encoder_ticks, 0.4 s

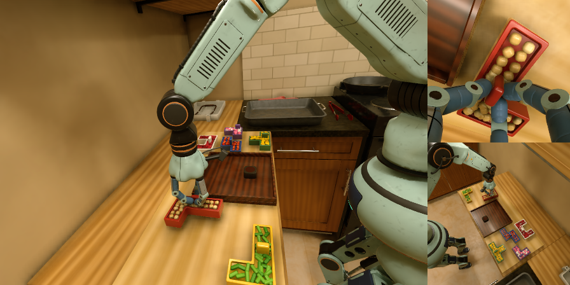R joints -30 37 94 -5 44 -68, 456 270 70, 0 0 -100, -19 98 0, 11, tips 0 -17 146, 9 6 144, -10 6 144. Torso joints 291. Base. Camera 191 582 439, 46 -76 -46, -88 -46 -11
1709,2468,3112,1992,2547,1275,11,0,-17,146,9,6,144,-10,6,144,291,0,0,2048

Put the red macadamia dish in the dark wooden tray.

1736,2346,3180,1985,2609,1400,0,0,-6,141,6,0,141,-5,-1,141,291,0,0,2048
